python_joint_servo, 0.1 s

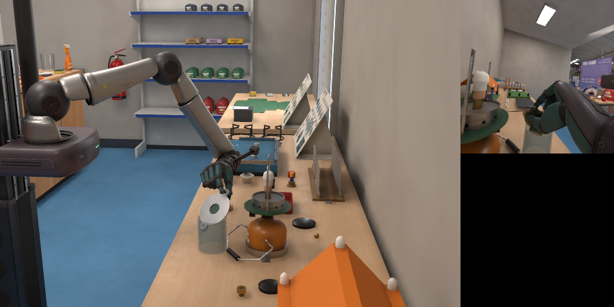R joints -32 78 -9 70 125 -101 -1, 542 8 152, 23 -82 -53, -45 -57 68, 9, tips 15 29 124, 15 62 125, 6 44 74, -10 40 66, -21 39 60. Torso joints 763. Base. Camera 679 -1325 632, -9 96 -27, 100 9 0
arm.servo_j([-0.565, 1.361, -0.150, 1.221, 2.189, -1.770, -0.014])
arm.gripper.move(0.009)
arm.move_thumb(0.015, 0.029, 0.124)
arm.move_index(0.015, 0.062, 0.125)
arm.move_middle(0.006, 0.044, 0.074)
arm.move_ring(-0.010, 0.040, 0.066)
arm.move_little(-0.021, 0.039, 0.060)
torso.move(0.763)
base.move(0.000, 0.000, 0.000)

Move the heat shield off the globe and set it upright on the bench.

arm.gripper.move(0.003)
arm.move_thumb(0.015, 0.033, 0.124)
arm.move_index(0.016, 0.057, 0.125)
